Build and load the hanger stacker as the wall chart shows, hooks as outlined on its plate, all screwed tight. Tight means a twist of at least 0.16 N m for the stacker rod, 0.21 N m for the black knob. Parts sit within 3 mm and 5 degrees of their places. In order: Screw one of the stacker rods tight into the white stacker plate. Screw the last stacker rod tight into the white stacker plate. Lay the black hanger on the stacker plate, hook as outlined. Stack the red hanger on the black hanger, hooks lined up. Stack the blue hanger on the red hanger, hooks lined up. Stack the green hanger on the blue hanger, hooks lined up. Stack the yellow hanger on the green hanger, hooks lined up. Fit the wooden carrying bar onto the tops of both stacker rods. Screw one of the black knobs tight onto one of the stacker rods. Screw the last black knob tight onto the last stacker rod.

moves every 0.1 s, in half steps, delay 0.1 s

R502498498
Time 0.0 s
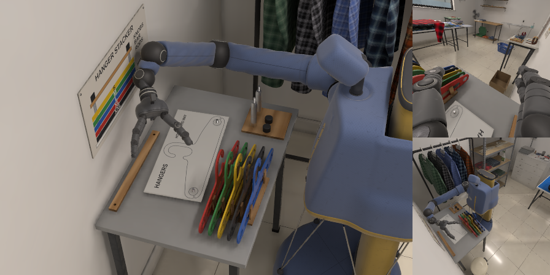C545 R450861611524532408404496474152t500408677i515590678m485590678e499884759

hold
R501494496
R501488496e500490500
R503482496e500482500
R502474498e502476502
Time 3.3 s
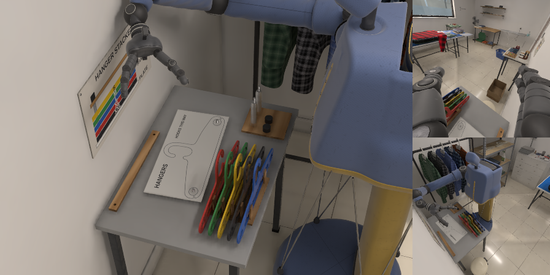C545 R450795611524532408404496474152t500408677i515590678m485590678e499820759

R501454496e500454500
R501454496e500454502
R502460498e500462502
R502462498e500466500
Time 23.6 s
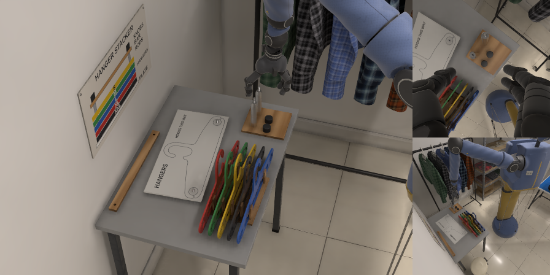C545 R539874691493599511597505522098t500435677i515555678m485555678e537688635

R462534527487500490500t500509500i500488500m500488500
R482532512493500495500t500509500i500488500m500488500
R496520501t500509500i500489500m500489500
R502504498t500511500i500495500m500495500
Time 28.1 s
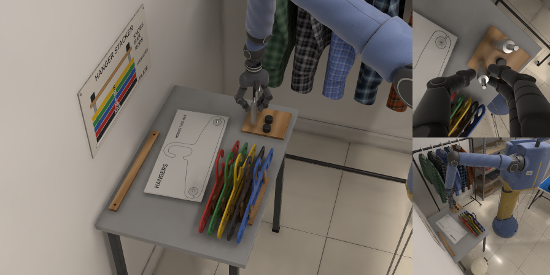C545 R530898696501600500598499522022t500478677i515523678m485523678e534713643

Rt500506500i500495500m500495500
Rt500501500i500499500m500495500
Rt500506498i500496499m500496499
Rt500516492i500488495m500489495
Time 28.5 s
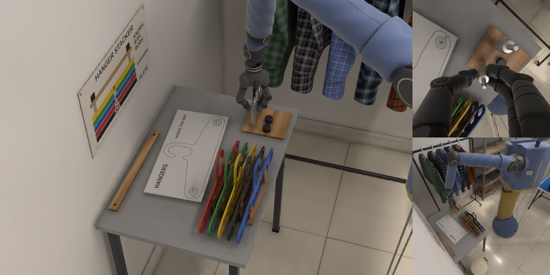C545 R530898696501600500598499522016t500481678i515520679m485519679e534713643

Rt500525487i500481492m500482492
Rt500520491i500484494m500486494
R502486498t500518492
R502470498
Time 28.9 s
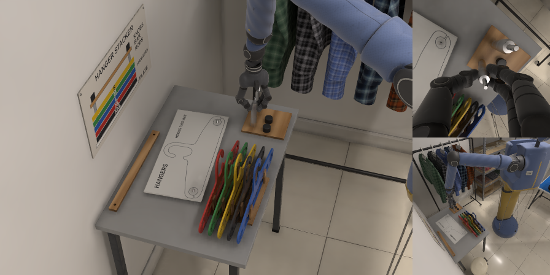C545 R530898696501600500598499522012t500484676i515519678m485517678e534713643

R500452500500498500500
R498436500500494500500
R486436500500476500500t500521490i500482493m500485494
R467444503500446500500t500523489i500480492m500483493
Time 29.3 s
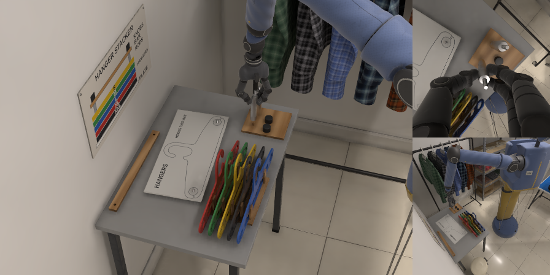C545 R529888697501600501597499526012t500484676i515519678m485517678e535705641

R453460505498426500500t500526487i500478491m500481492
R450474507498418500500
R450488509500418500500t500525487
R450500509500416502500
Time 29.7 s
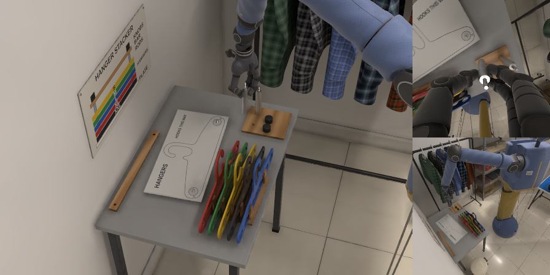C545 R519881698501600500569499572012t500484676i515519678m485517678e531700636

R452508509500418502500
R454514509500418502500
R454516509500418500500
R454514509500418500500
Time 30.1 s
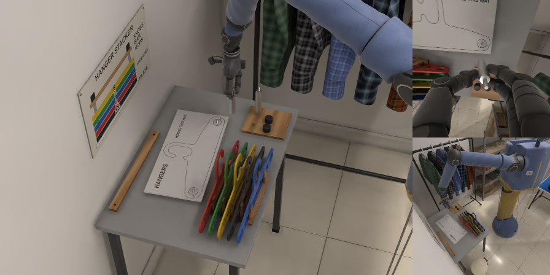C545 R508884700500600500515500599012t500484676i515519678m485517678e527706633

R452506509500418502500
R452500509500420502500
R460500508500430500500
R471508506500448500500
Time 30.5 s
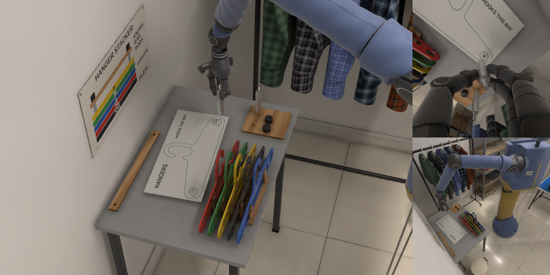C545 R498886702500600500457500590012t500484676i515519678m485517678e524712632

R482518501500468502500
R494526501502484502500
R500524500
R504510501
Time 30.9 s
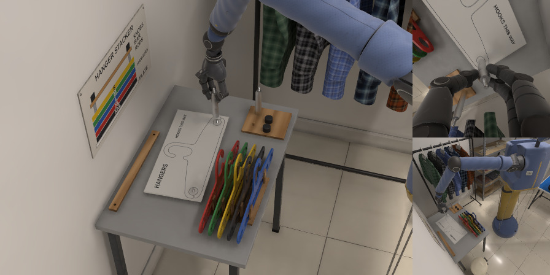C545 R494891702500600500438500579012t500484676i515519678m485517678e523717633

hold
hold
hold
R502496498
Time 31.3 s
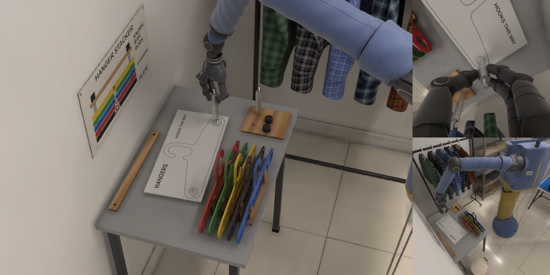C545 R494892702500600500439499579012t500484676i515519678m485517678e523718633

hold
R504502499
R507508497
R508510497
hold
